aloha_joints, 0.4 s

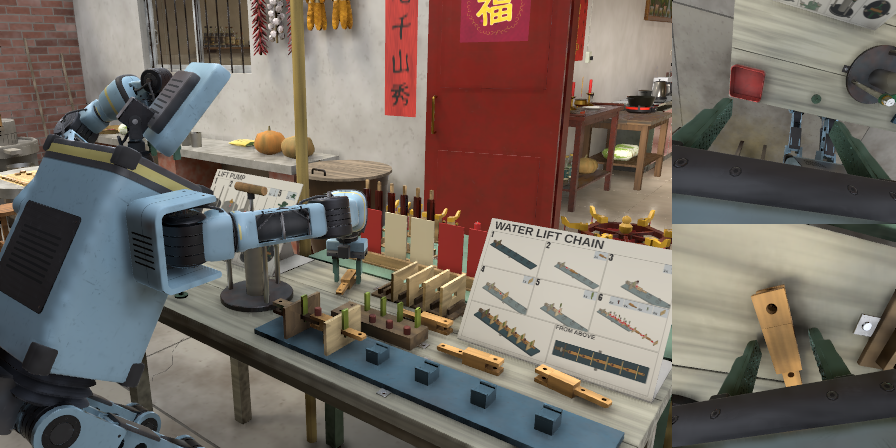R joints 123 24 -104 63 96 -77 14, 650 -202 9, 0 0 -100, 41 -91 0, 55. L joints 162 54 -85 108 -54 115 -116, 389 270 368, 0 0 -100, 0 -100 0, 110. Torso joints 320. Base. Camera -575 -1212 648, 73 62 -29, 65 -76 -2
[2.820, 0.939, -1.482, 1.894, -0.942, 2.010, -2.022, 1.00, 2.141, 0.427, -1.816, 1.102, 1.677, -1.347, 0.239, 0.50, 0.320, 0.000, 0.000, 0.000]

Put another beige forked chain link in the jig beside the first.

[2.819, 0.939, -1.482, 1.894, -0.942, 2.010, -2.022, 1.00, 2.141, 0.427, -1.816, 1.102, 1.677, -1.348, 0.239, 0.06, 0.320, 0.000, 0.000, 0.000]
